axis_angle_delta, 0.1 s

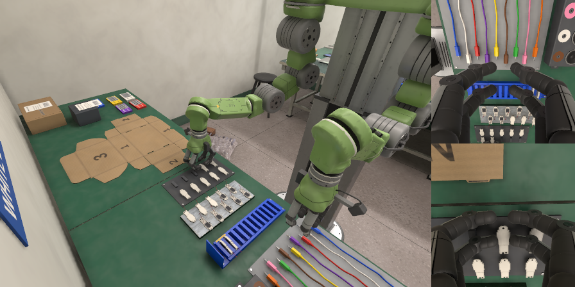R 462 -290 9, 0 0 -100, -100 -1 0, 13, tips 19 -15 130, 18 14 129, -18 15 130, -18 -15 130. L 505 172 163, 0 0 -100, 100 0 0, 18, tips 18 17 147, 18 -17 146, -18 -17 146, -18 17 146. Base. Camera 897 277 636, -55 -60 -59, -75 66 2

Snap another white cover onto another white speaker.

right position: 0.0 0.0 0.0; gripper: 0.0; thumb: 0.0 1.1 -0.7; index: 0.0 -1.7 -1.0; middle: 0.0 -1.9 -1.1; ring: 0.0 1.8 -1.1
left position: 0.0 0.0 0.0; rotation: -0.31 -0.95 0.01 0.1; gripper: 1.8; thumb: 0.0 0.0 0.0; index: 0.0 0.0 0.0; middle: 0.0 0.0 0.0; ring: 0.0 0.0 0.0
base: 0.0 0.0 0.0
